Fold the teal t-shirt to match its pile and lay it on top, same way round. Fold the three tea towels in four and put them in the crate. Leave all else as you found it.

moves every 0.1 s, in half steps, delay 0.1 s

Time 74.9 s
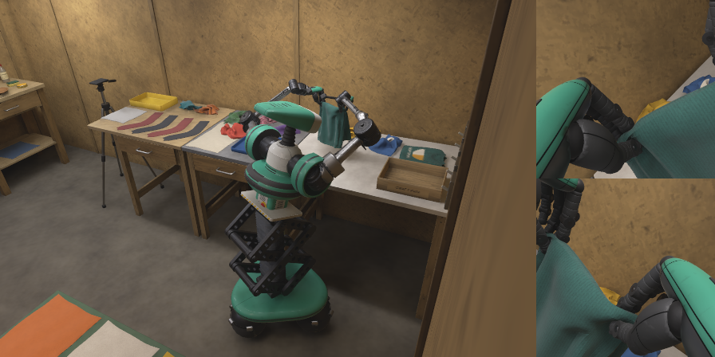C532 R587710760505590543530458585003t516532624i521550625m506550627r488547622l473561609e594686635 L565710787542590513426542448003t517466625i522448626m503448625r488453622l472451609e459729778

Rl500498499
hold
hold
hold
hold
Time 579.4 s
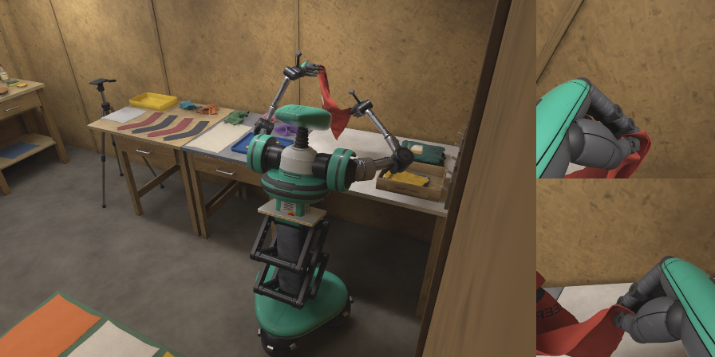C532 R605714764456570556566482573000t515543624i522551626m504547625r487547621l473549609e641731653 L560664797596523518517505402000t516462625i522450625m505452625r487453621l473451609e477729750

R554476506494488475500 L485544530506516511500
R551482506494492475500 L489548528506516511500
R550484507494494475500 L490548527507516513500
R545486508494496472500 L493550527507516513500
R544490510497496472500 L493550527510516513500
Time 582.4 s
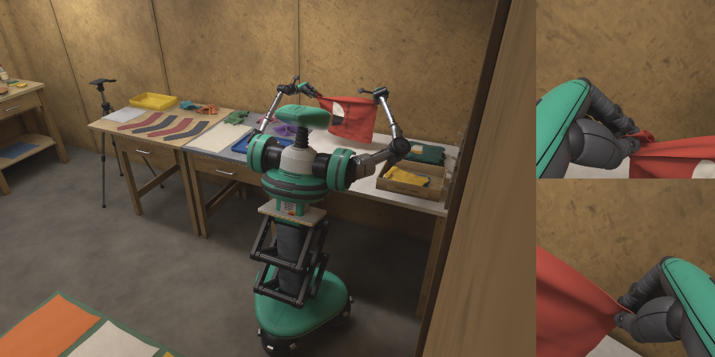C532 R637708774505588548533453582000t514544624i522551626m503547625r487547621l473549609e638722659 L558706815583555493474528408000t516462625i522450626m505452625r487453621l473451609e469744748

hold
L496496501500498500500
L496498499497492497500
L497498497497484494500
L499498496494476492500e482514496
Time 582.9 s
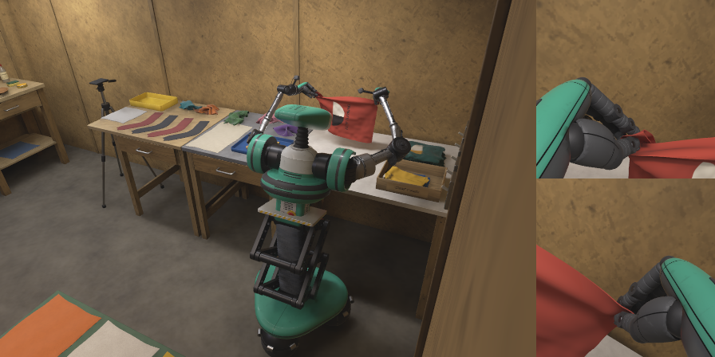C532 R637708774505588548533453582000t514544624i522551626m503547625r487547621l473549609e638722659 L558706815584554497479527406000t516462625i522450626m505452625r487453621l473451609e468745748

Re503496494 L500498494493470487500
L501500493491466486500
L503498492493466484500
L506500491493468484500
L506500491491468486500
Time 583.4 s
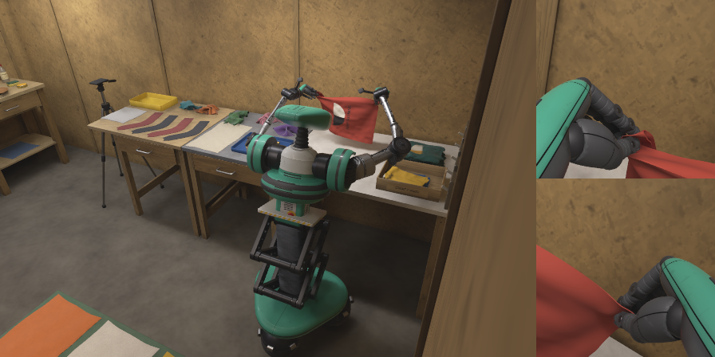C532 R638708774505588548534453582000t514544624i522551626m503547625r487547621l473549609e638722658 L559706815588543518509522403000t516462625i522450625m505452625r487453621l473451609e467750747

L504500493490468484500
L504500493491470483500
L504502493491470483500
L506500494490472484500
L506498494490472484500
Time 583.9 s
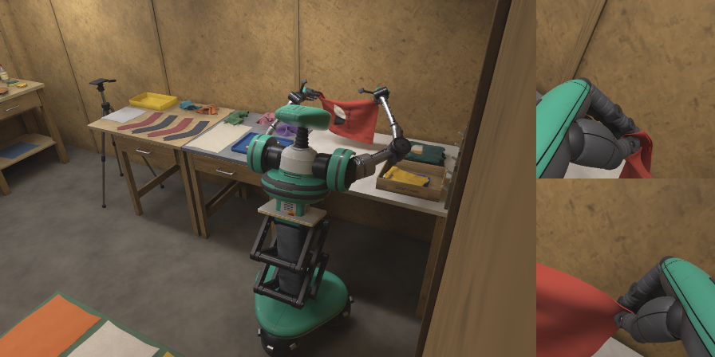C532 R638708774505588548534453582000t514544624i522551626m503547625r487547621l473549609e638722658 L560706814586533538537510408000t516462625i522450625m505452625r487453621l473451609e473754746

L503500494493472484500
L503500494493474484500
L501502496491476483500e527500496
L503500497490476482500
L501500496489476483500
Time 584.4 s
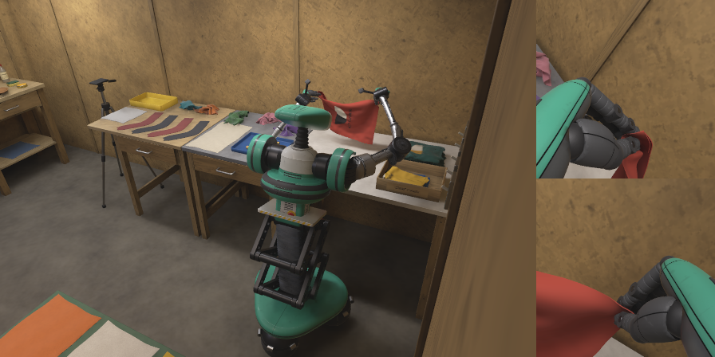C532 R638708774505587548534453582000t514544624i522551626m503547625r487547621l473549609e638721658 L560706814580524555558496418000t516462625i522450626m505452625r487453621l473451609e481755745

L503500497486478483500
L501498499486480483500
L501500499483480483500
L500500497482480482500
L500498497480480480500
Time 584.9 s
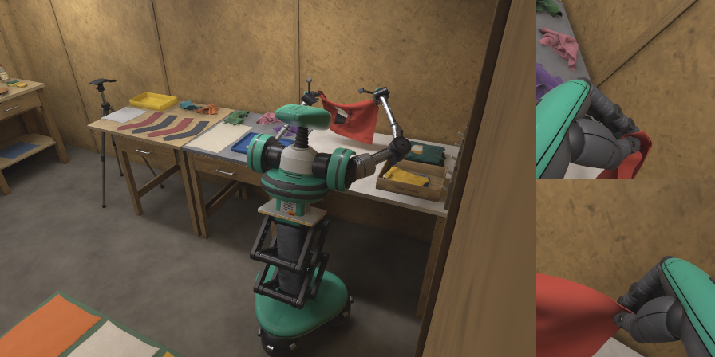C532 R638708774505588548534453582000t514544624i522551626m503547625r487547621l473549609e638721658 L560706814572521566569476432000t516462625i522450626m505452625r487453621l473451609e490754744

L501498499479482482500e534480500
L501500499476482482500e524472504
L501498499476484482500e518466507
L500496497476484479500
L499496499473484479500
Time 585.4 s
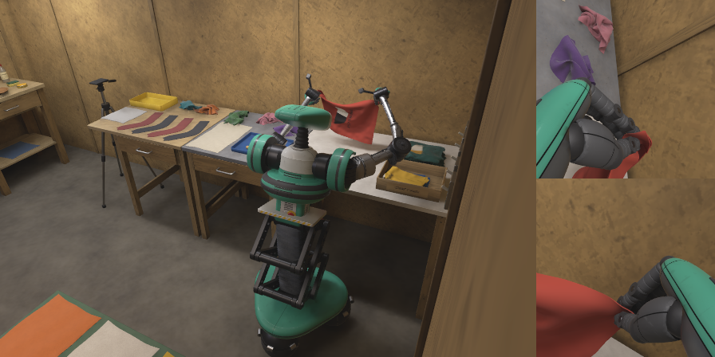C532 R638708774505588548534453582000t514544624i522551626m503547625r487547621l473549609e638722658 L560706814565523572572452450000t516462625i522450626m505452625r487453621l473451609e497747744

L500498500473484479500
L500496500473486479500
L500498500473486479500
L497496500472486477500
L499498499472486477500e518470496
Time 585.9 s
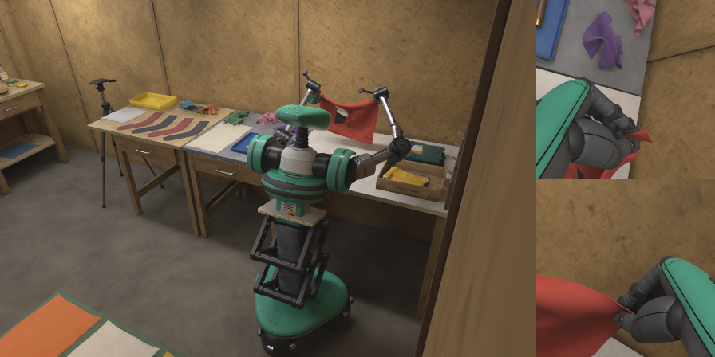C532 R638708774505588548534453582000t514544624i522551626m503547625r487547621l473549609e638722658 L560706814561529574565429474000t516462625i522450626m505451625r487453621l473451609e506741742

L499498499470488476500
L497498500470488476500
L497498500473488476500
L499496501477490480500
L499498501483494486500
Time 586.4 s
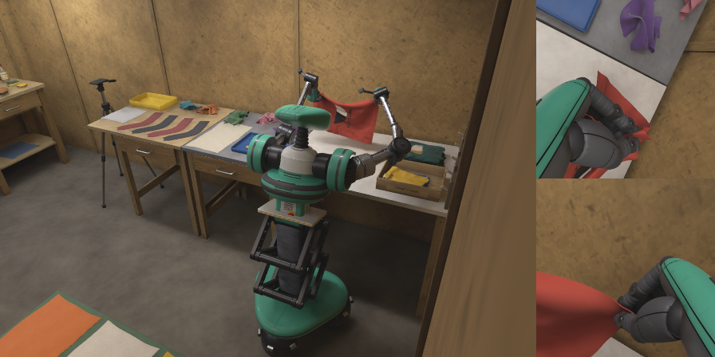C532 R638708774505588548534453582000t514544624i522551626m503547625r487547621l473549609e638722658 L560706814560534573550414499000t516461624i522449626m505451625r487453621l473451609e510734741

L500498500491496492500
hold
hold
hold
hold
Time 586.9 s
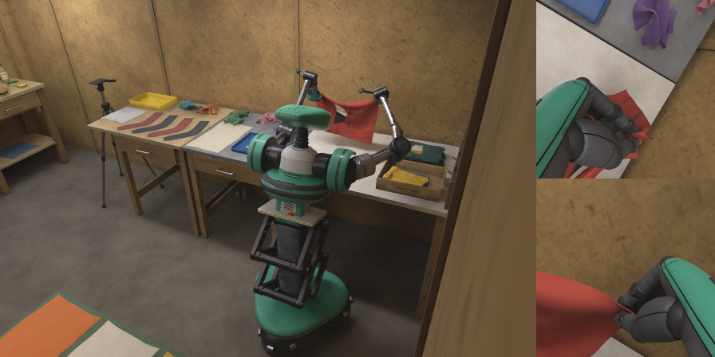C532 R638708774505588548534453582000t514544624i522551626m503547625r487547621l473549609e638722658 L560706814560535573547412503000t516461624i522449626m505451625r487453621l473451609e510732741

hold
hold
hold
hold
L499498499
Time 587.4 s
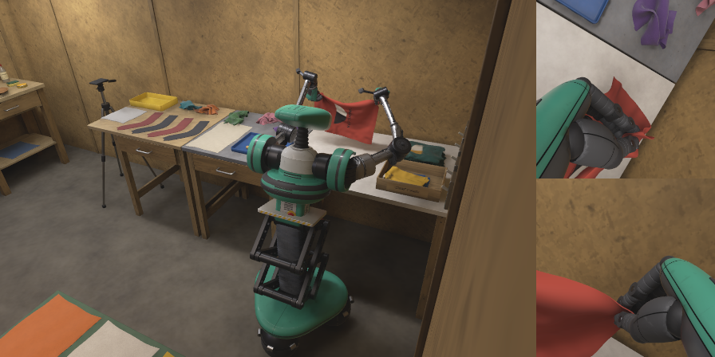C532 R638708774505588548534453582000t514544624i522551626m503547625r487547621l473549609e638722658 L560706814560534573547412503000t516460624i522448626m505451625r487453621l473451609e510732741

hold
hold
hold
hold
hold
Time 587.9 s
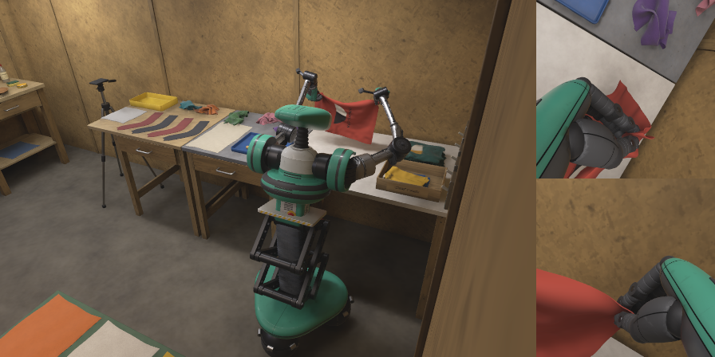C532 R638708774505588548534453582000t514544624i522551626m503547625r487547621l473549609e638722658 L560706814560534573547412503000t516460624i522448626m505451626r487453621l473451609e510732741

hold
hold
hold
hold
hold
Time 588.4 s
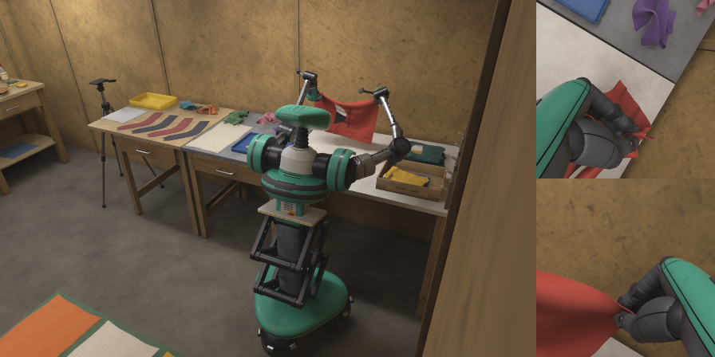C532 R638708774505588548534453582000t514544624i522551626m503547625r487547621l473549609e638722658 L560706814560534573547412503000t516460624i522448626m505451626r487453621l473451609e510732741

hold
hold
hold
hold
hold
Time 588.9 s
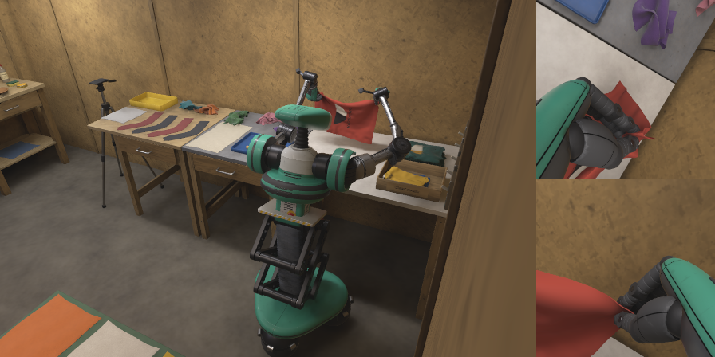C532 R638708774505588548534453582000t514544624i522551626m503547625r487547621l473549609e638722658 L560706814560534573547412503000t516460624i522448626m505451626r487453621l473451609e510732741

hold
hold
hold
hold
hold
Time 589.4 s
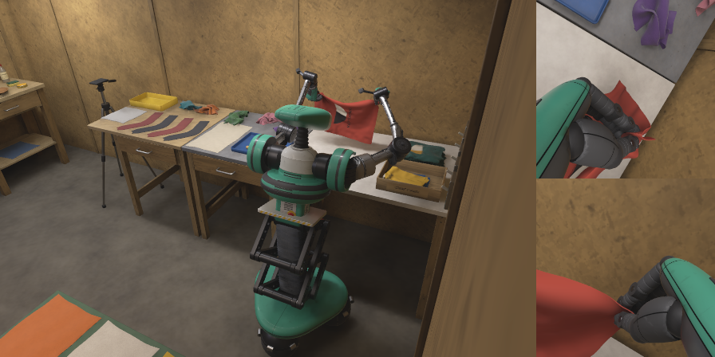C532 R638708774505588548534453582000t514544624i522551626m503547625r487547621l473549609e638722658 L560706814560535573547412503000t516460624i522448626m505451626r487453621l473451609e510732741

hold
hold
hold
hold
hold
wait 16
